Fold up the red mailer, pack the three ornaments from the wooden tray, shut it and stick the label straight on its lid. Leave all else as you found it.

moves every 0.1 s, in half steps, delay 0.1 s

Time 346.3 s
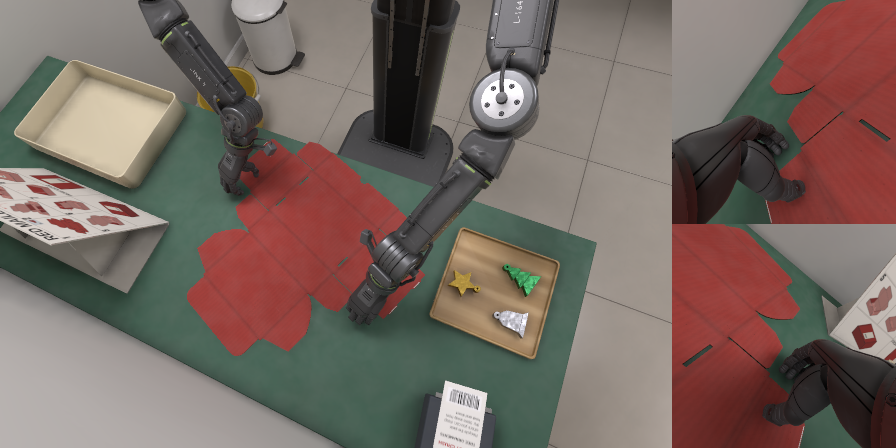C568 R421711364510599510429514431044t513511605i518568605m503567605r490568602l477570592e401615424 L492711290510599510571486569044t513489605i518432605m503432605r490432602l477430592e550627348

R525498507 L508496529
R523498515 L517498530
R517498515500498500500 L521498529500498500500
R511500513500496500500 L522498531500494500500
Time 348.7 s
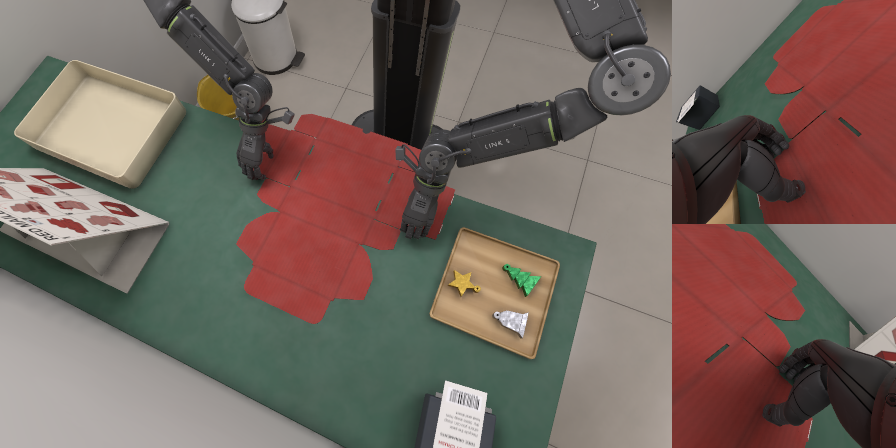C568 R432711375506599513459514410044t513511605i518568605m503567605r490568602l477570592e397617433 L521710336506599513540486590044t513489605i518433605m503432605r490432602l477430592e592623353

Ri500499499
hold
R501498502 L501498502
R501488502e501490498 L501490502m500502500e496490499
R502472501i500501501e501474498 L501474502e496474499
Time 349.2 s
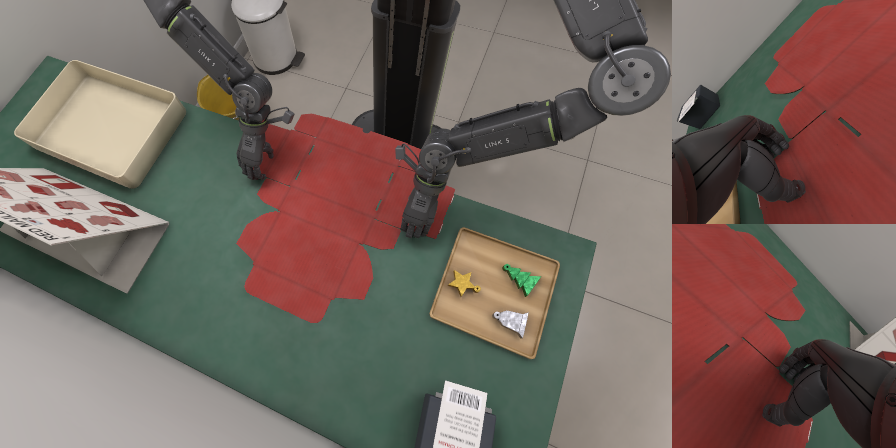C568 R432711375506599513460514410043t513511605i518567605m503567605r490568602l477570592e397617434 L521710336506599513540486591044t513489605i518432605m503432605r490432602l477430592e592623353

R502456501e501458498 L499458502m500501500e496458499
R501452502e501452498 L499450502e496452499
R501458502e501460498 L500458500m500499500e496458499
Re501474498
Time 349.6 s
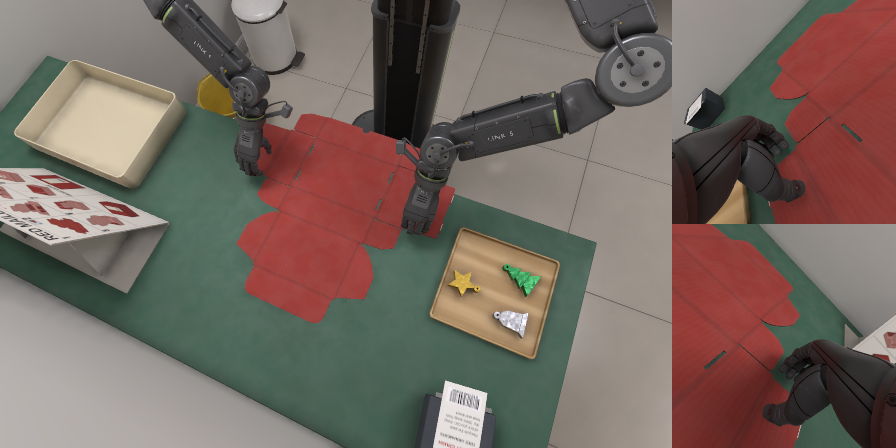C568 R432704375506599513459514410044t513511605i518568606m503567605r490568602l477570592e397612434 L521704336506599513540486591044t513489605i518432605m503433605r490432602l477430592e592618353

hold
hold
L501496502
R499498502
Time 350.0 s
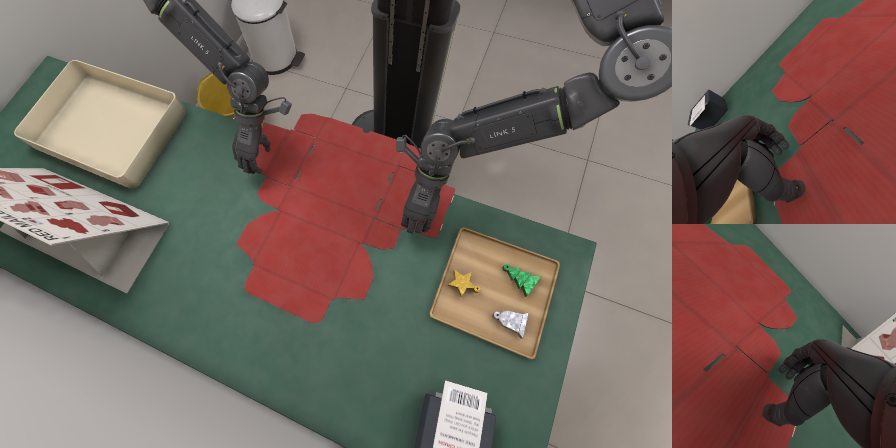C568 R432702375506599513460514410044t513511605i518568606m503567605r490568602l477570592e397609434 L521702336506599513540486590044t513489605i518432605m503432605r490432602l477430592e592615352

hold
hold
R487478472500494500500 L478492533490510507500t500496500i500504500m500504500r500504500l500503500
R475458441500486500500 L458488563480518513500t500495500i500505500m500505500r500505500l500504500
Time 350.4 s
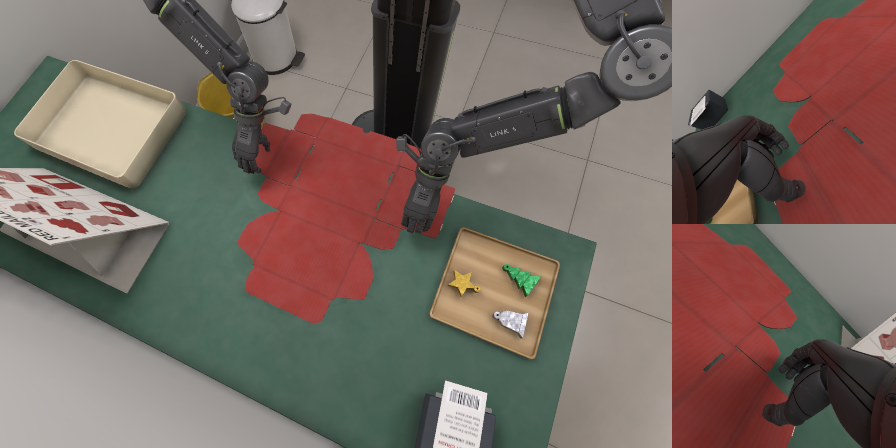C568 R432702375506599513460514410044t513511605i518568606m503567605r490568602l477570592e397609434 L521702336506599513540486590044t513489605i518432605m503432605r490432602l477430592e592615353

R465440416500482500500 L442482590472526519500t500495500i500505500m500505500r500505500l500504500
R461432408498480499500e508442457 L435480600469528522500t500496500i500505500m500505500r500505500l500504500
R460430404498478499500 L434480604468528524500t500496500i500505500m500505500r500505500l500504500
R463434400498478501500e517454453 L431480605468528526500t500496500i500505500m500505500r500505500l500504500e472554517
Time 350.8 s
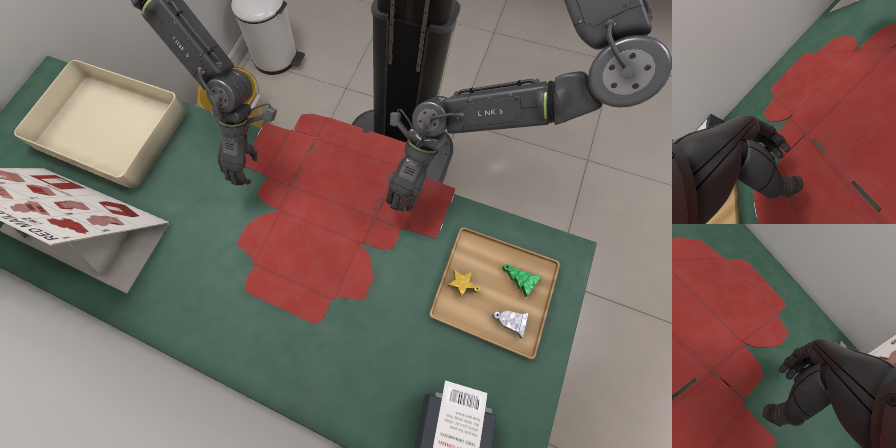C568 R427694363505599514468515406044t513511605i518568606m503567605r490568602l477570592e397603430 L512700348497600498553503585032t513483605i518439605m503439605r490438602l477435592e591620355

R476448392502482501500e528476444 L431480605468530526500t500496500i500506500m500505500r500505500l500504500e464556517
R489466385504486499500e546492426 L431480605468530526500t500496500i500506500m500505500r500505500l500505500e459558520
R501478378504488499500 L432480603468530524500t500495500i500506500m500505500r500505500l500505500e462566531
R506484375504490499500 L436484603468528526500t500495500i500506500m500505500r500505500l500505500e475578551
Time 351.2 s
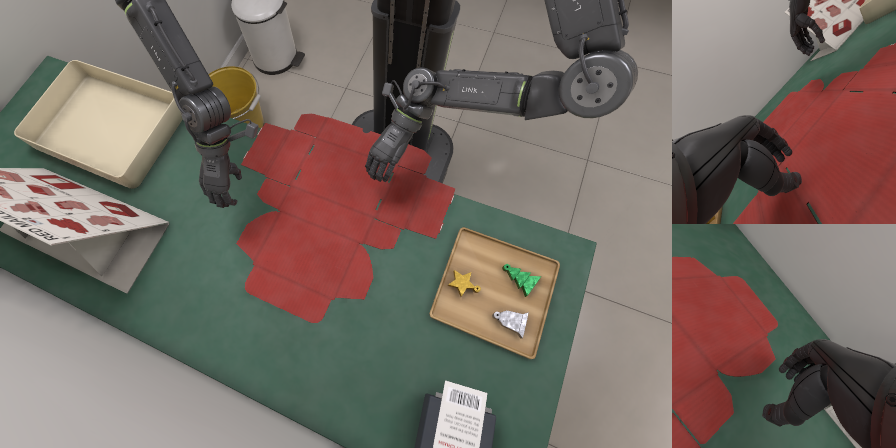C568 R422687346504599516478517404044t513511605i518568606m503567605r490568602l477570592e401597421 L500697364482597482563525573021t513479605i518446606m503445605r490444602l477441592e586628357

R508486374506490500500 L458504605467524528500t500495500i500506500m500505500r500505500l500505500e497588578
R511486380506490500500 L485526606467516530500t500495500i500506500m500505500r500505500l500505500e520592601
R512490414 L514552608468510533500t500495500i500506500m500505500r500505500l500505500e536590624
R509494453 L531566604468504533500t499495500i500506500m500505500r500505500l500506500e540580632
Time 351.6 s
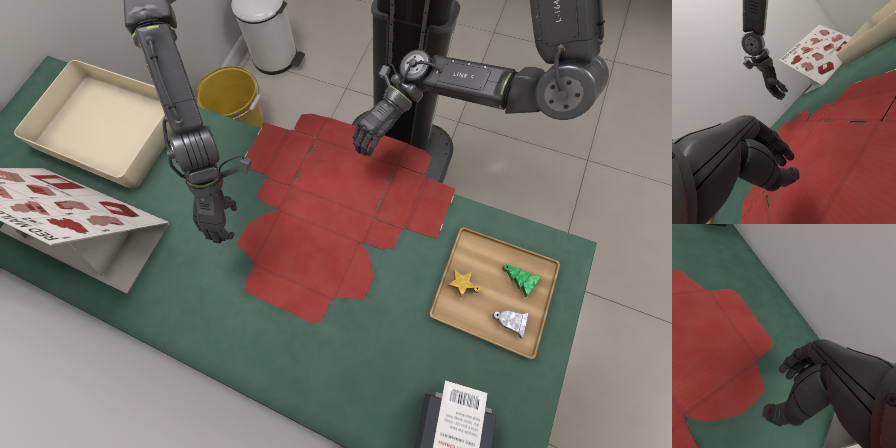C568 R423685326503598520483521404044t513511605i518568606m503567605r490568602l477570592e413600407 L493697379466589469566546559009t513473605i518452606m503451605r490451602l477447592e584641367

L531554581477504525500t499495500i500505500m500505500r500505500l500506500e532554602
L521534552t500495500m500505500r500505500l500506500
L508514523494502507500t500494500l500505500
Lt501494498i500504499m500502499
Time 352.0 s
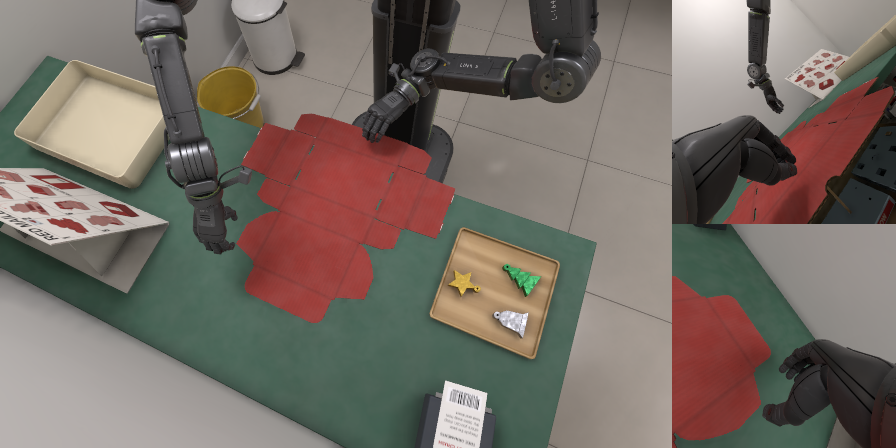C568 R424684322503598521484521403044t513511605i518568606m503567605r490568602l477570592e418602402 L497705391454579460560561552000t512467605i518457606m503457606r490457603l476454592e590652384

Lt502479491i499512495m500505497
Lt503478489i499513494m501506496
Lt502484493i498509496m501504498
Lt501498499i497502499m500501500
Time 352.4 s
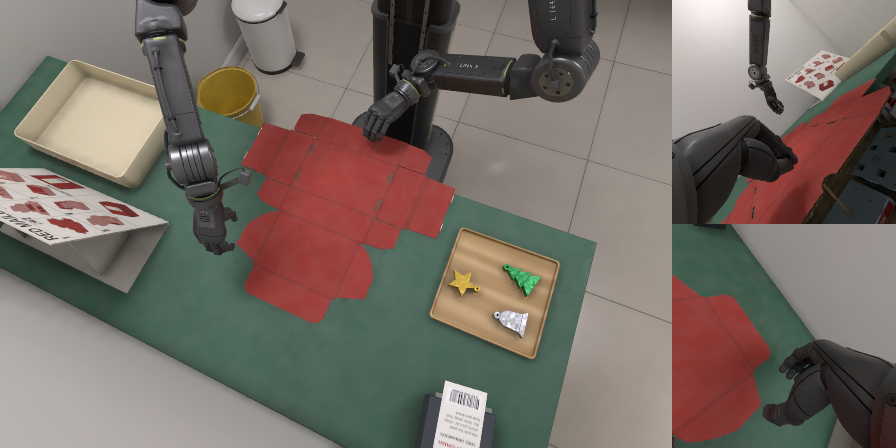C568 R424685322503598521484521403044t513511605i518568606m503567605r490568602l477570592e418603402 L497705391454579459560561551000t512460603i520461605m504459604r490458602l476456592e590652385

R499496504 L501498502t500502500i498500500m499501500
L501498502m499501500
hold
R501498504
hold
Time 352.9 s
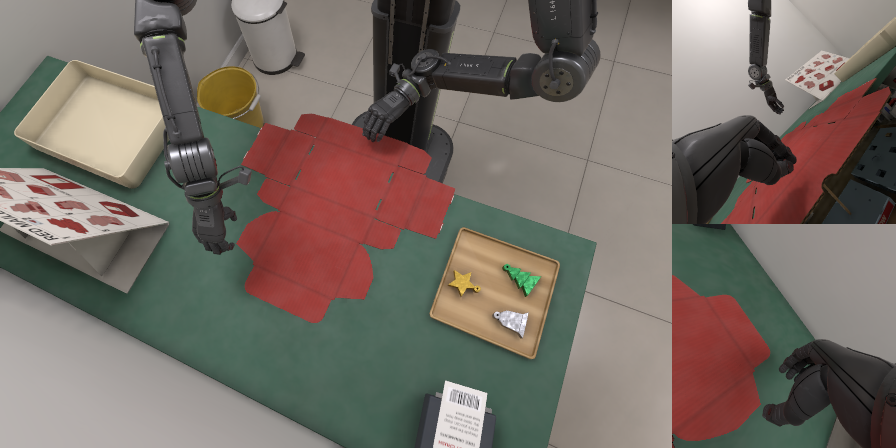C568 R423684322503598520484521403044t513511605i518568606m503567605r490568602l477570592e418602402 L497705391454579459560561551000t511463603i518458605m503458605r490458602l476456592e590652385

Li500502500
hold
hold
Rt504485500i500488500m500487500r500488500l500487500 Li500501500
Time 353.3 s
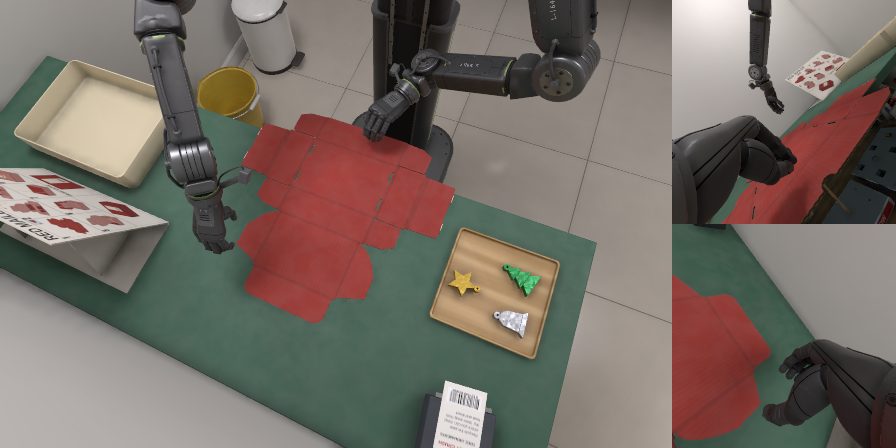C568 R423684322503598520484521403044t513511605i518568606m503567605r490568602l477570592e418602403 L497705391454579459560561551000t511463603i519459605m503459605r490458602l476456592e590652385

Rt504476498i501487500m500485498r499485499l499482500
Rt504472495i500481496m500483495r500481495l500482499
Rt503476492i500481494m501483493r501482493l503484496
Rt502484492i499482493m501485493r502484493l505485495
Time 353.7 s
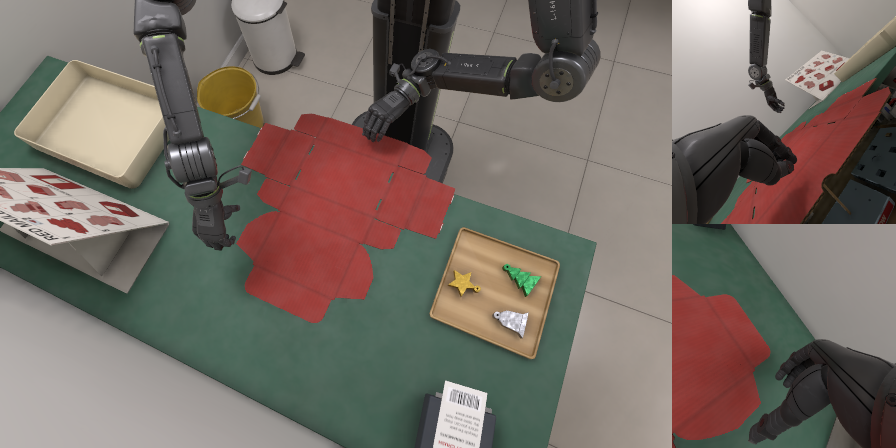C568 R423684322503598520484521403052t517486602i518551604m503550602r489550599l476551591e418602403 L497705391454579459560561551000t511463603i519458606m503459605r490458602l476456592e590652385

Rt501491495i499487495m500488495r502488495l505487494
Rr501493497l504491494
Rl503495495 Lt500499500
Rl502497495
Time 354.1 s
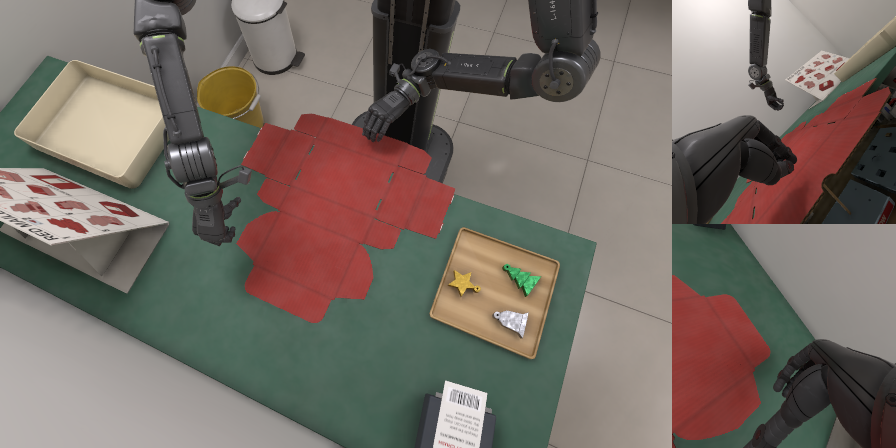C568 R423684322503598520484521403049t518474596i517535598m504537596r491535593l482536584e418602403 L497705391454579459560561551000t511463603i519458606m503459605r490458602l476456592e590652385

Rl501497495
Lt500499499
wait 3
R496504499498500499500 L501510502
R491510493494502500500 L501520504e500506515
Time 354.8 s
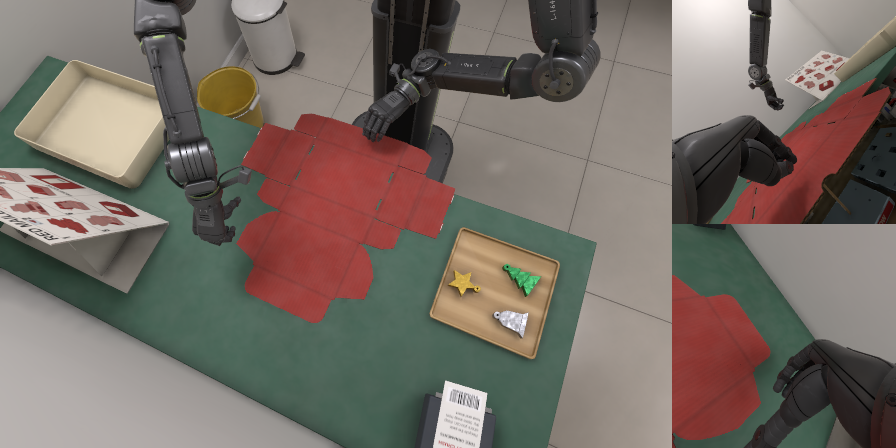C568 R423684322503598520484521403049t518474596i517535597m504536596r491535593l483532578e418602403 L497705391454579459560561551000t511463603i519458605m503459605r490458602l476456592e590652385

R488514490492504500500 L501528504e500510521
R486518490491504502500 L501530504e499510525
R484518489491504502500 L503532505e497510520
R486520490491504502500 L503534503
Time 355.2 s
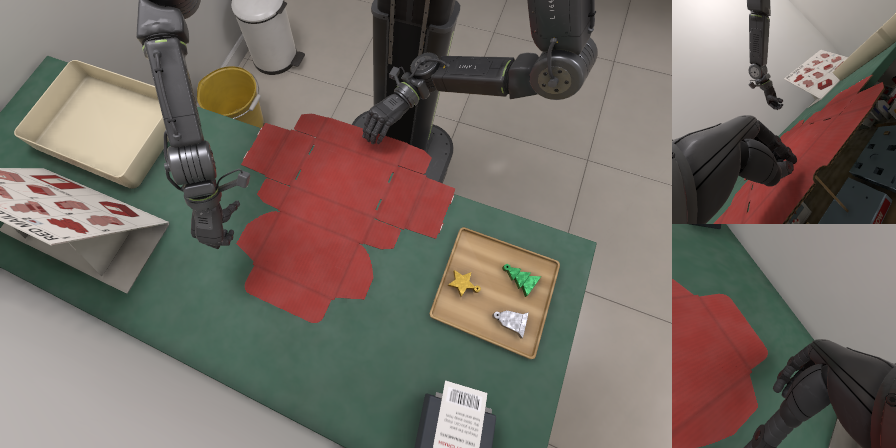C568 R422686321503598517483518403049t518474596i517535597m504536596r491535593l483532578e419604402 L497709391454579459560561551000t511463603i519458605m503459605r490458602l476456592e590653388

R490530493496504501500 L501534502
R495540496 L501532502
R498550499502500501500 L501524502t501492497i499505498m501503498
R500554500502500501500 L501514502t503484493i498510496m501506497
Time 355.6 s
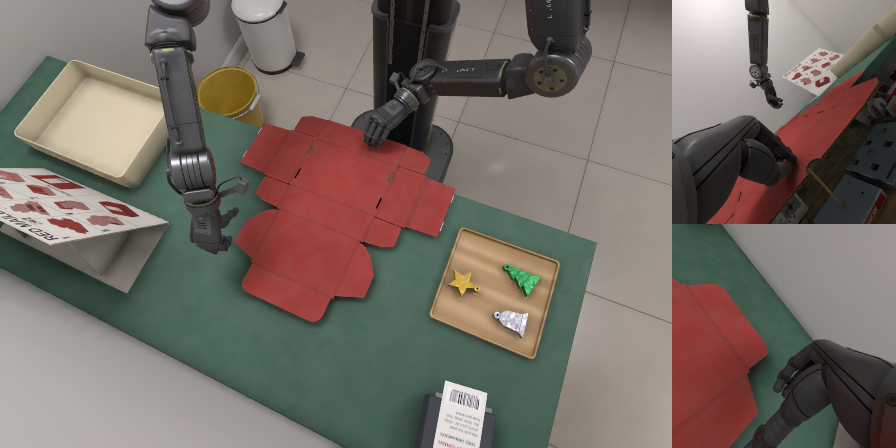C568 R420691319503599514481515403049t518474596i517535597m504536596r491535593l483532578e422609402 L497714392454579459560562551000t511463602i519458605m503458605r490458602l476456592e589655390

R502554501504500501500 Lt503482492i498510495
R503552503504500499500 Lt503483492i498511495
R509542507508498500500 Lt503483492i497510495
R517532513511496499500 Lt503485492i496507496m501507496
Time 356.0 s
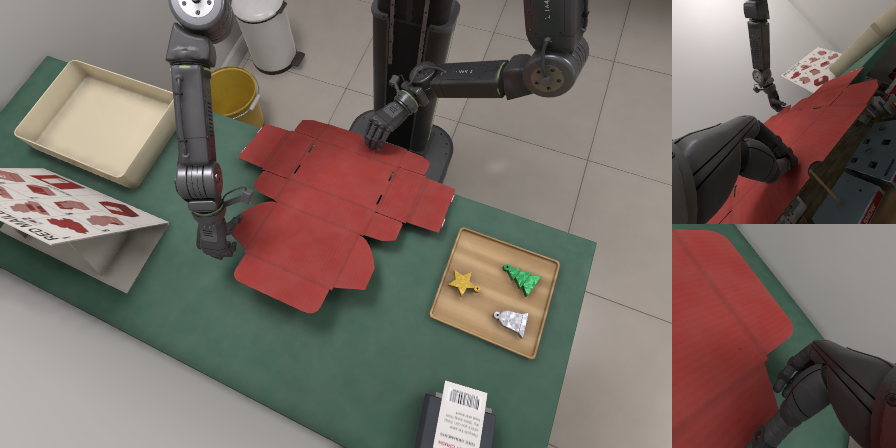C568 R419699318503599516481517403049t518474596i517535597m504536596r491535593l483532578e430617400 L497716392454579459560561551000t512458601i520463604m503458605r490458602l476456592e588655391

R524520517513494497500 Lt503488494i496506497
R528510520513494497500 Lt504486492i499510496m501508496
R528504520513492499500 Lt503493496i501506498m502506497
R530500521513492499500 Lt502502500i503502499m502503499
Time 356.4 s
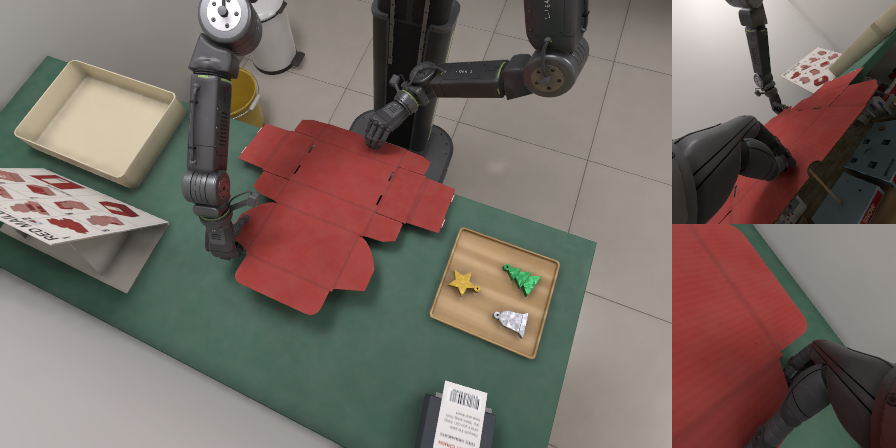C568 R422704320504597523484523404049t518474596i517535597m504536596r491535593l483532578e440622397 L498716392454579459560561551000t510454599i516461604m502458605r490458602l476456592e588655391

R528500520513492499500 Lt501508503i503499500m502502499
R526498520513492497500 Lt499507503
R520498516 Li500498501m500501500
Rl500501501 Lt498505502
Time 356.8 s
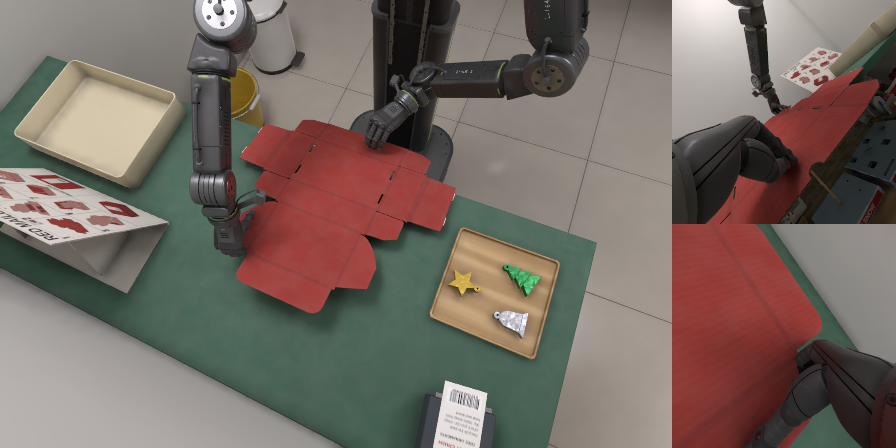C568 R427704323504595530488530405049t518474596i517535598m504536596r491535593l483532578e438621398 L498716392454579459560561551000t512457600i520461604m503459605r490458602l476456592e588655391

Lt498505501i501499500
Ri500500499 Li501499500
hold
Ri500499499l500499499 Lt497505501i501498501
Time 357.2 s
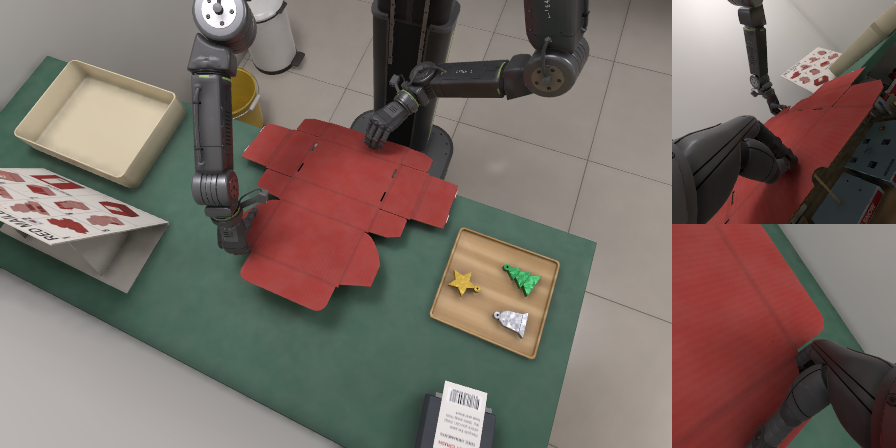C568 R428704324504595532490532406049t518474596i517535597m504536596r491535593l483533579e437621397 L498716392454579459560561551000t512458600i520461604m503460605r490458602l476456592e588655391

L500498500
Ri500499501 L498480499t497505501i502497501
L497460495
Ri499500502 L494446486499500504500
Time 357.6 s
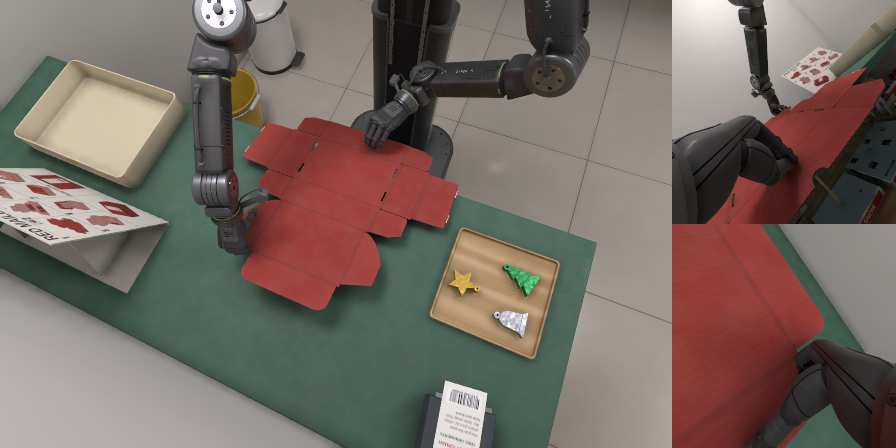C568 R428704324504595532490532406049t518474596i517534597m504536596r491535593l483532578e437621397 L497714392454579459560561551000t512458600i521460605m503460605r490458602l476456592e588655391

L489444472496500505500
Ri500501500 L478450446491500510500t496505501
Ri501500499 L468462422488500513500e487486459
L459482408488500513500
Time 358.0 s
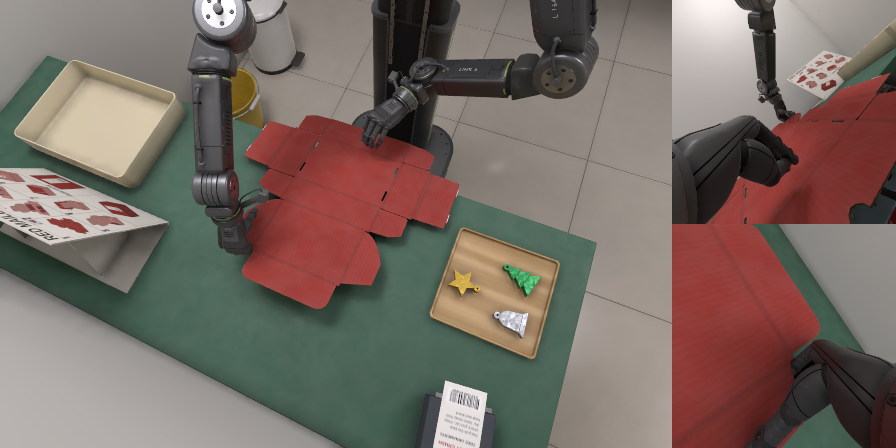C568 R428704324504595532490532406049t518474596i516535598m504536596r491535593l483532578e437621397 L495706386452577458558564550000t512458599i521461605m503460605r490458602l476456592e591653388

Ri500500499 L458504405
L467522424i502497501
L479532450
L490538476
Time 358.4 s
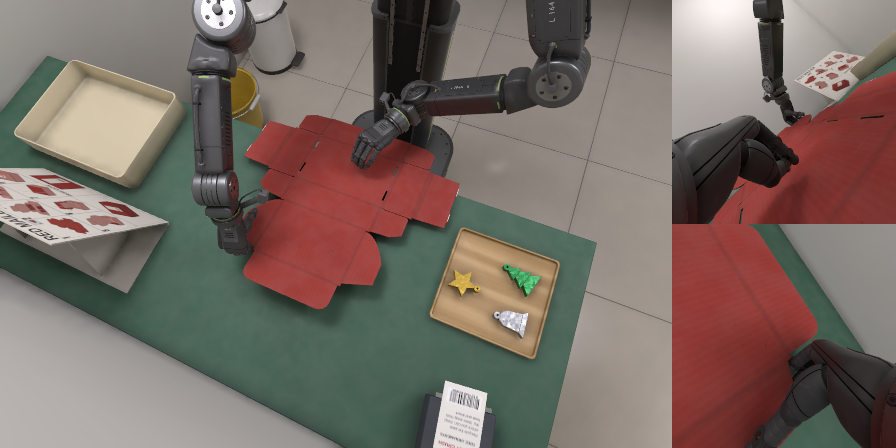C568 R428704324504595532490532406049t518474596i517535597m504536596r491535593l483532578e437621398 L489707372448572455555569547000t512459599i521461605m503460605r490458602l476456592e586652382

L496538491
L499528498
L500516500500500500500i500501499r500504500l500504500
Ri500499500
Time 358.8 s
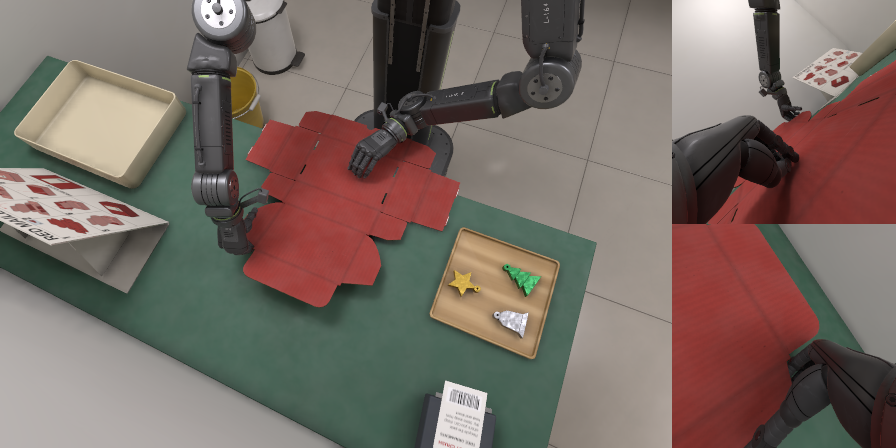C568 R428704324504595532490532406050t518474596i517535597m504536596r491535593l483532578e437620398 L488712370448572454554569547000t512459599i523458605m503460605r490458602l476456592e583653383

Ri500498500
Ri500497499
hold
R501496502499498502500i500497498
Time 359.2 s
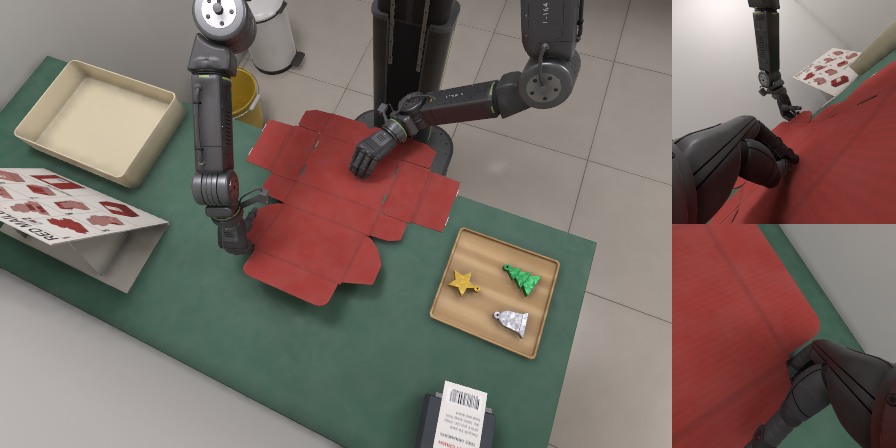C568 R428704324504595532490532406049t518474596i517534598m504536596r491535593l483532578e437621398 L488712370448572454554570547000t512459599i522461605m503460605r490462602l476460592e583653383

R509484507491490502500i500498498
R517470513481480501500i500499498
R523446523473474501500i500500499e379428541 L499504502
R524424532465472499500i500502500e378412549
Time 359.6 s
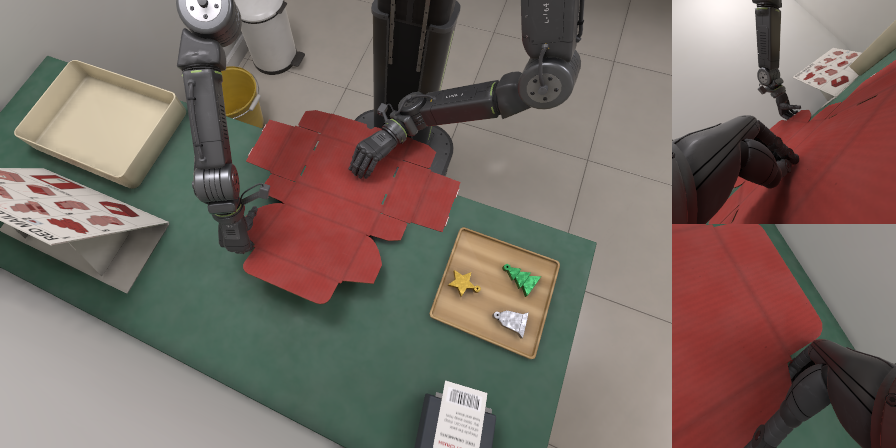C568 R429702324500596527495527404049t518474596i517534596m504536596r491535593l483532578e431618399 L488712370448572454554570547000t512459599i522461605m503460605r490462602l476460592e583653383

R525408544462472496500i501502501e383406561
R529402554462472494500i501502501
R534402564469472491500i501500501
R538408571479472492500i500498501
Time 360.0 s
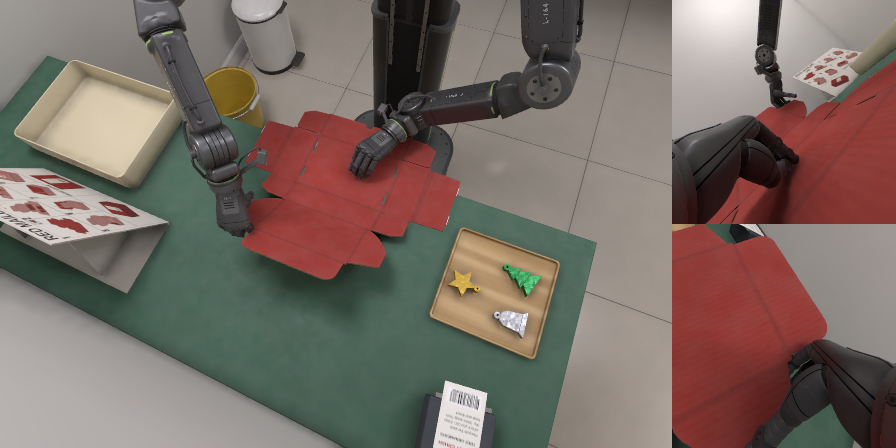C568 R432688329498600506510507401050t518474596i517536597m504536596r491535593l483532578e412604408 L488712370448572454554570547000t512459599i522461605m503459605r490462602l476460592e583653383

R541416578491472495500i499497501
R541426582497470497500i499496500e453442557
R544436587501468498500i499496498 Le493498496
R545444591502468499500i500495495
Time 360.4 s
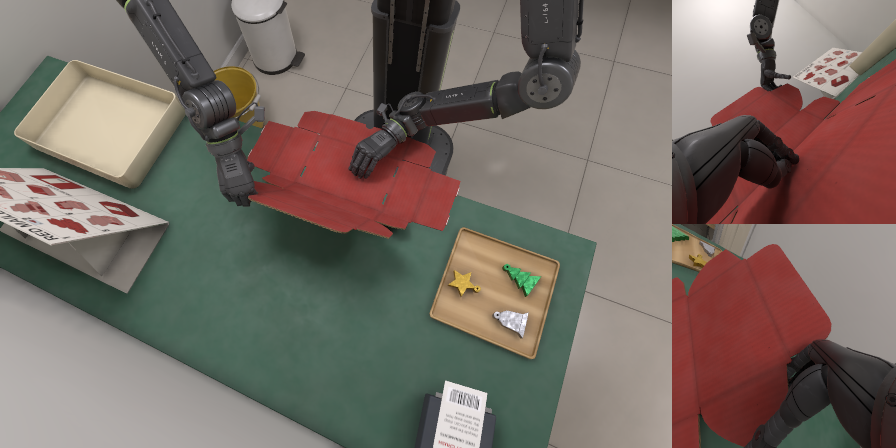C568 R438675341500600499525499403050t518474596i517535600m504536596r491535593l483532578e401596420 L488712370448572454554570547000t512459599i522461605m503459605r490462602l476460592e583654383

R547454598502468501500i500498497
R548466603504466501500i499500498
R550478605504466501500i499499497
R552490604504464501500i499497496
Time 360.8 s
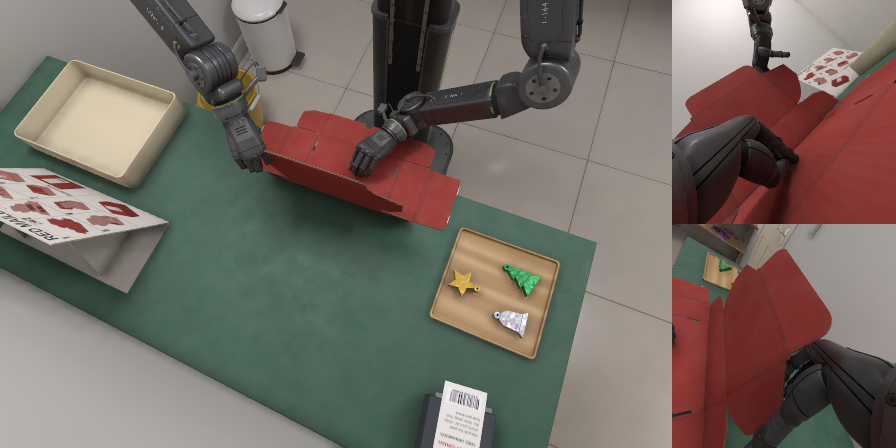C568 R444668356500600498541498409051t518474596i517538599m504536596r491535593l483532578e396589429 L488712370448572454554570547000t512459599i522461605m503459605r490462602l476460592e582653382

R552502604504464501500i500494494
R550512603502464501500i500493495
R548522603502464501500i500493497
R547532600502462499500i499495500
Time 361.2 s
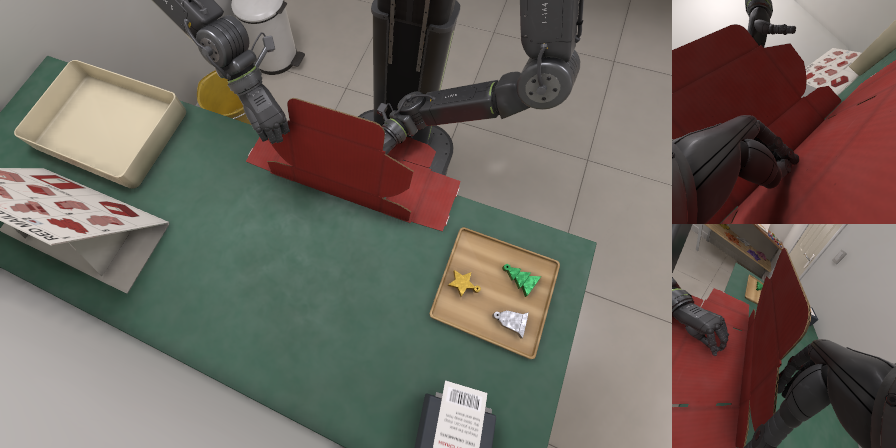C568 R452668372500600499558499418048t518474596i517532594m504536596r491535593l483532578e393589436 L488712370448572454554570547000t512460599i522461605m503460605r490462602l476460592e582653382

R543542597502462499500i499498502e495528524
R541552592502462499500i501503504
R538556581502466501500i502510507
R531556567500472500500i503514507
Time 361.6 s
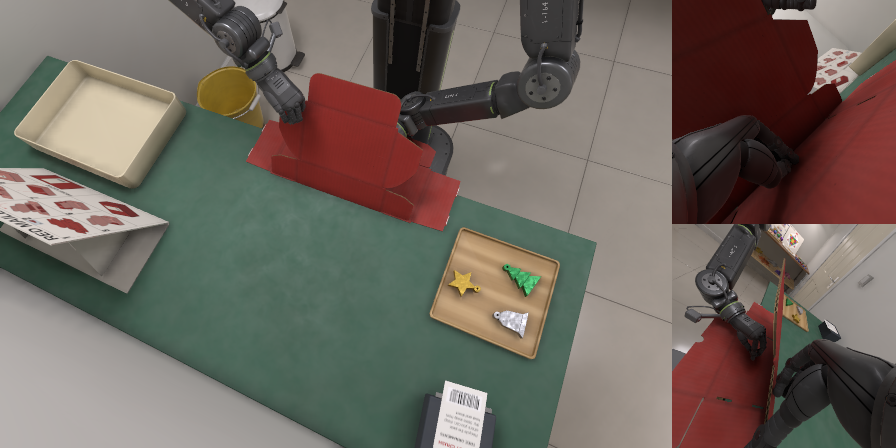C568 R459675387500600500573500432047t518474596i516530596m504536596r491535593l483532578e391593441 L488712370448572454554570547000t512460599i522461605m503460605r490462602l476460592e582653382

R526554555500478500500i503512504
R523552546500482500500i499509501
R519544536500486500500i498504499 Li500499500
R515536529500490500500i498495495
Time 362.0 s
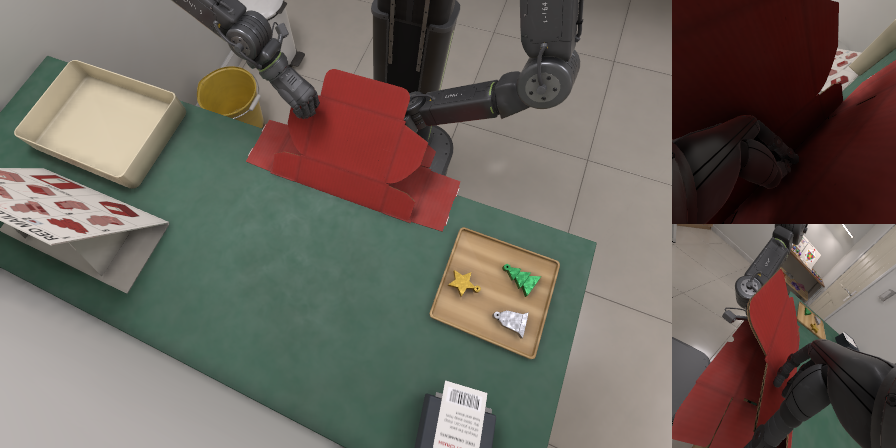C568 R463684395500600500581500441053t518474596i518542600m504536596r491535593l483532578e392598442 L488712370448572454554570547000t512460599i522461605m503459605r490462602l476460592e582653382

R509526521i500488493 Li499500500r500501500
R504516514i500488496
R497492495500504500500i500491498 Lt499499500i499502499m501504498r501503498
R489464474500510500500i499492498 Lt500498501i498503499
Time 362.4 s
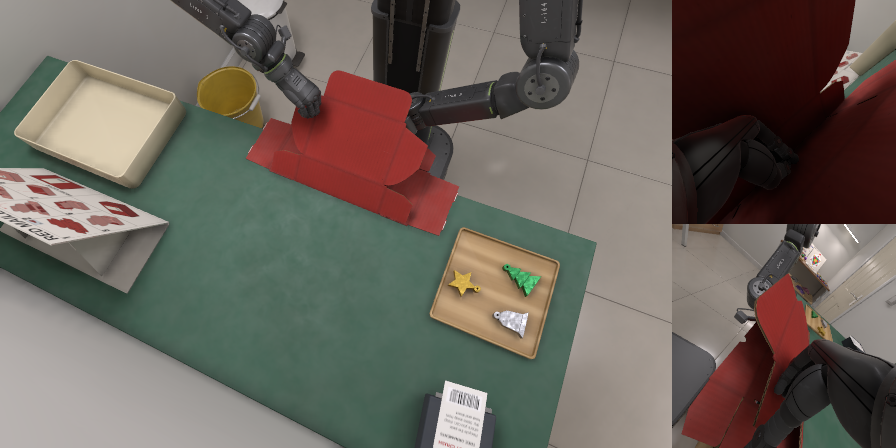C568 R464687398500600500583500444047t518474596i517530593m504536596r491535593l483532578e392602442 L488712370447571454554570547000t510461600i521460605m503457606r489460603l476460592e582653382

R481442455500518500500i499498502e493472509
R475432441500524500500i501506506 Lt500498501i498503499r500501499
R473434434500528500500i503515509 Lt501498500
R470438429500530500500i503512506 Li498504498
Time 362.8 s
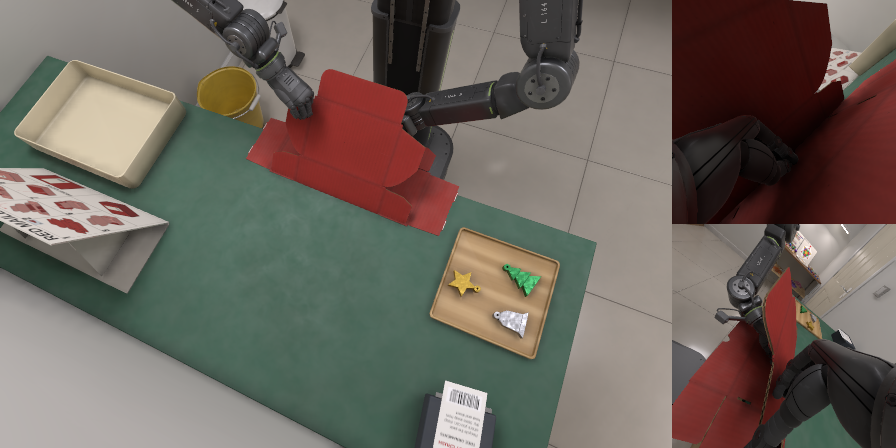C568 R461679391500600500577500437047t518474596i516529596m504536596r491535593l483532578e391598443 L488712370448572454554570547000t511460601i521460605m503457606r490461602l476460592e582653382

R467446424500530500500i501509502 Li497504498
R464452419500530500500i500509501 Lt501498500
R463462417500528500500i499506499
R464470413500528500500i498498497
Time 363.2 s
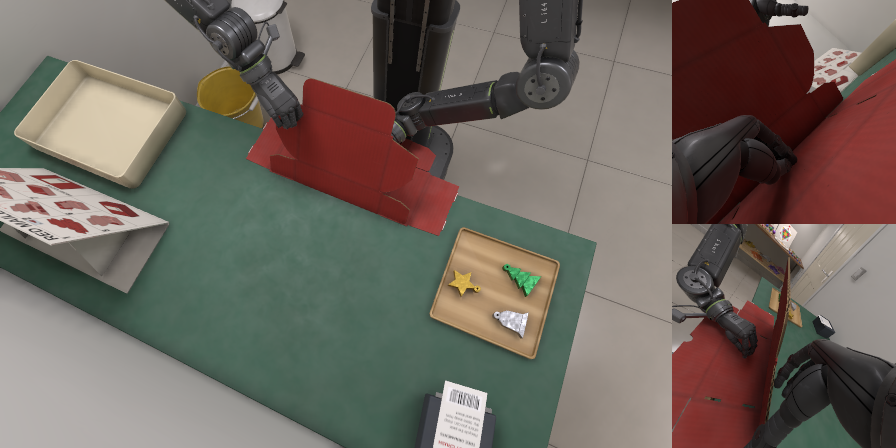C568 R455671379500600500566500425053t518474596i518542600m504536596r491535593l483532578e391594442 L487712370448572454554569547000t511459601i519460605m503456606r489461602l476460592e582653382

R462478413500528500500i499489494 Lt502498500i498505498
R463482409498528501500i500488495e514490458
R461490410498528501500i501490497e517494455
R461500408498528501500i500498501
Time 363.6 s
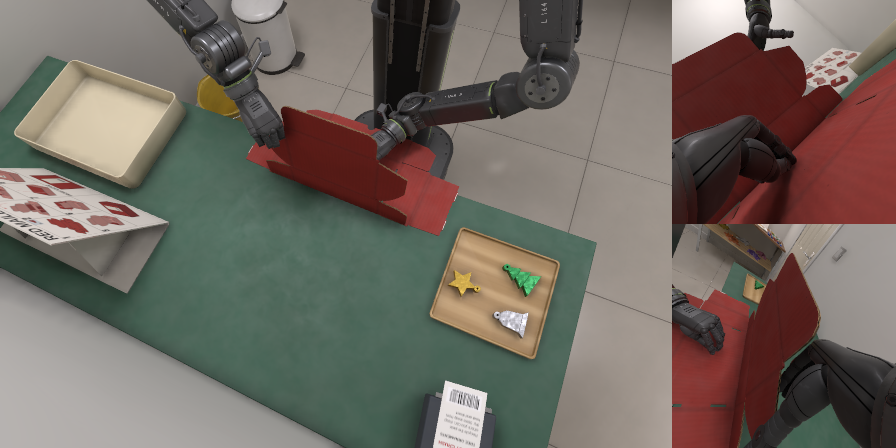C568 R449668365500600500554500416048t518474596i517533595m504536596r491535593l483532578e393592437 L488712370448572454554569547000t511459602i518459605m503456606r489461602l476460592e582653382

R461510410498526501500i500502502
R462520413500524500500
R460528414500518500500
R455532417498514501500i500501501
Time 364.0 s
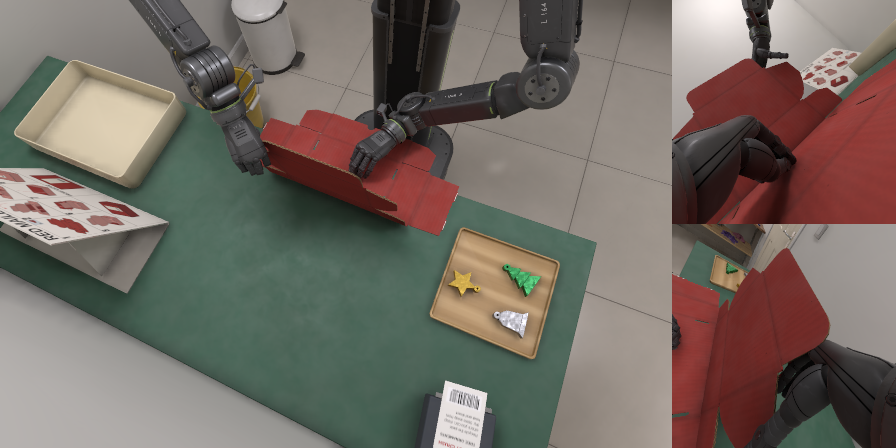C568 R443669351501600501542500409049t518474596i517534597m504536596r491535593l483532578e396592429 L488712370448572454554569547000t511459602i518459605m503456606r489461602l476460592e582653382

R446532427
R435530442498502501500
R425522473
R415512505498496501500
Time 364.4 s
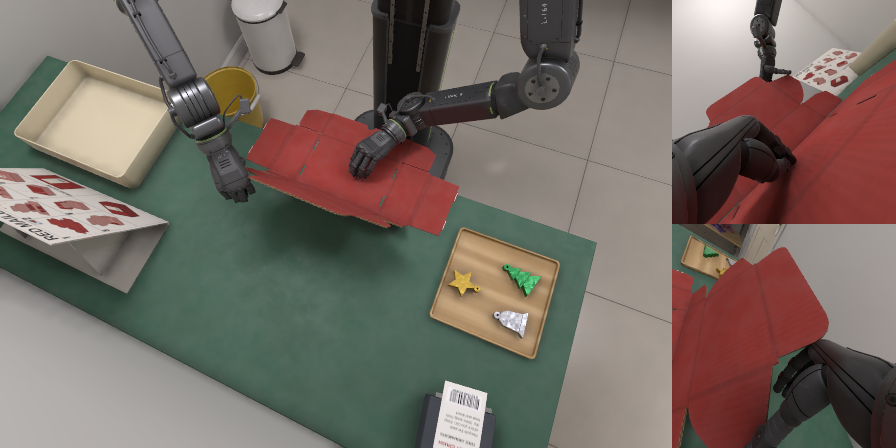C568 R434674340501600501538500408049t518474596i517535598m504536596r491535593l483532578e400595422 L488712370448572454554569547000t511459602i518459605m503456606r489461602l476460592e582653382

R408504532498496501500e474510549
R405498548498494501500e470508564
R423498545e475506553
R452498530
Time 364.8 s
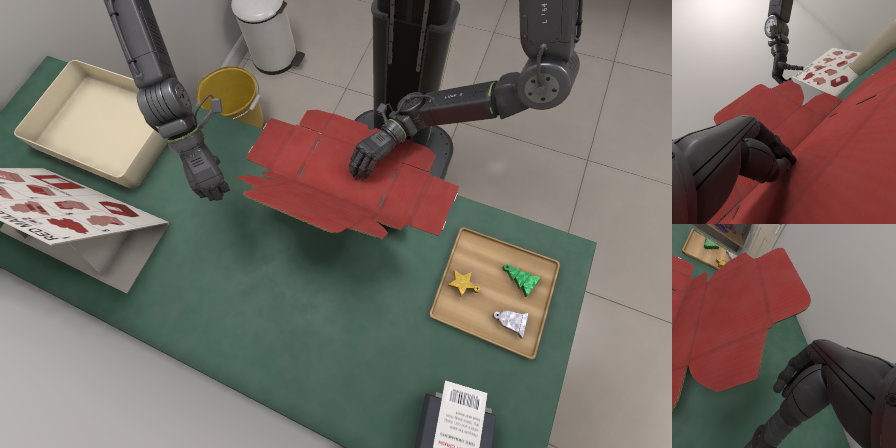C568 R420675344500600500540500409049t518474596i517535598m504536596r491535593l483532578e397597428 L488712370448572454555569547000t511459602i518459605m503456606r489461602l476460592e582653382

hold
hold
R499498502502500501500
hold
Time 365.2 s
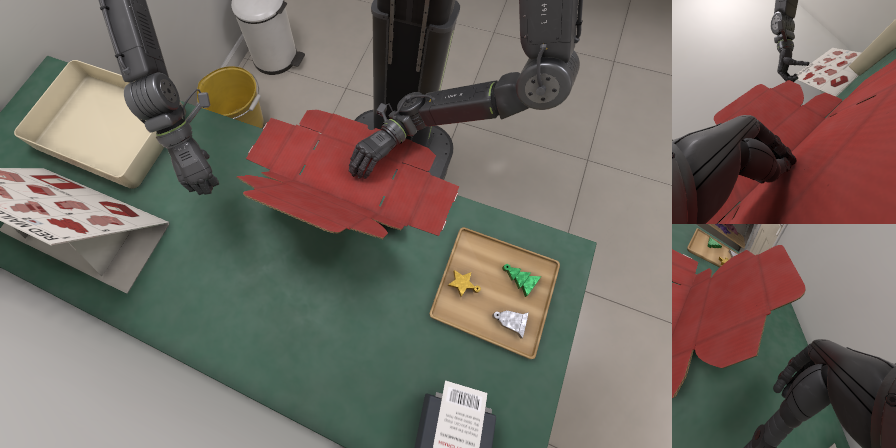C568 R415675346500600499541499409049t518474596i517534598m504536596r491535593l483532578e395598432 L488712370448572454554569547000t511459602i518459605m503456606r489461602l476460592e582653382

hold
R504498507500498500500t499503501i500503501m500503501r500503502l499503503 L504498501
R518500540500492500500t495530509i501536508m499531509r498535509l494532515 L504480501t503502501i499502499m500502498r500497501l499497501
R534502580498482499500t494530509r499531509l494536514 L505460504t502514503i501490502m500491500r499486502l497487502
R547504613498476499500t496527505i501529504m500527506l495530507 L518448524503500497500t502526503i501478502m500482501r498478501l499478501
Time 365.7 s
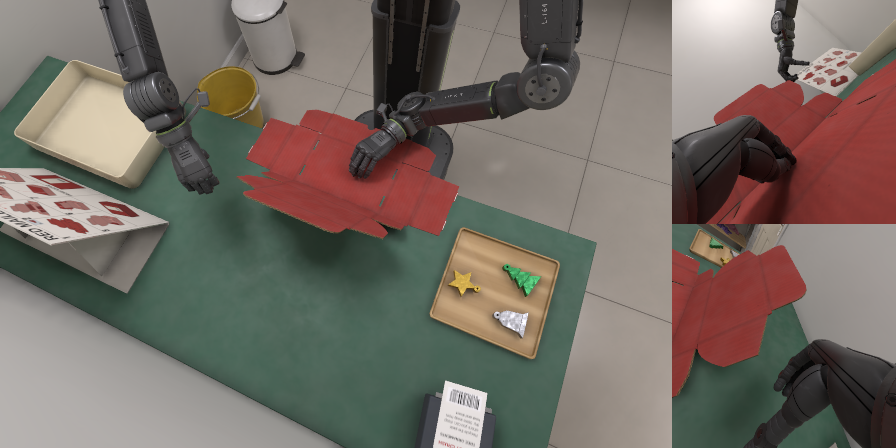C568 R416675348500600500542500409050t517480599i517543601m503543599r491543597l481539585e394598434 L488712370448572455555569547000t510459602i518459605m503456606r489461602l476460592e582653382

R553502629498472499500m501513501r500512500l499516499 L534448549507502491500t502529503i501478501m500481500r500478500l501477500
R556502634499470498500i500504500l500508499e479492592 L552456575510502486500t501519500i499482499m500485499r501487499l502485499
R561504629499468498500t500501500e486496581 L564462591513504485500m500491498r502490499l501493499
R580512601501466498500e493500548 L571466601515504483500r501494499l501495498
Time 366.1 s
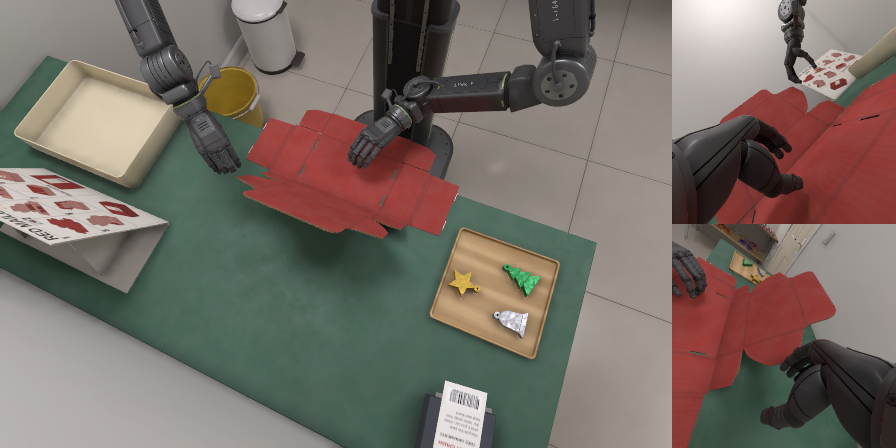C568 R423676366500600499554499416052t513507604i518571605m503571605r490570602l477572592e390596447 L492704376451575457557566549037t512486605i519437606m503437606r489438603l476436593e589650382

R601518568502464499500e499504502 L573472603516504482500l501496499
R621526536502462501500 L564494591514502485500t500501500
R633530514504460501500 L552520575509502490500
R635534498504462501500 L535540553e504510522
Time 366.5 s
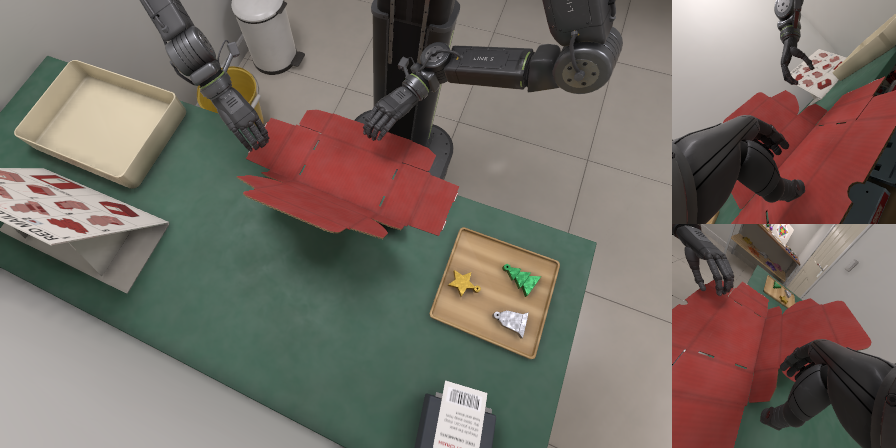C568 R437679379501600499569499428053t513507605i518572606m504572605r490572602l477574592e390597451 L503700391457583464564556553044t513489604i518432606m503432605r490432602l477431592e599648386

R635538486503462503500 L522552539
R626546471503464503500 L512552524502500499500
R617556460503466505500 L506548510
R589578463501476504500e566552398 L500538500
